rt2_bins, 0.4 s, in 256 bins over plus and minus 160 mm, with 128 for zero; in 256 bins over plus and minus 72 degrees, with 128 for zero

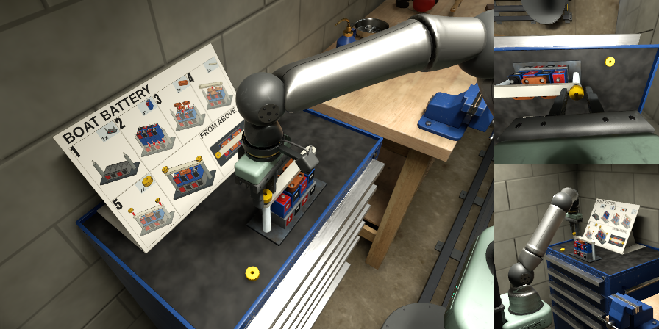R 525 290 1091, 1 1 -100, -7 100 1, 35. Camera 269 608 1603, 47 -51 -72, -78 -63 -7

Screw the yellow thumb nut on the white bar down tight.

0 128 128 128 128 128 127 255
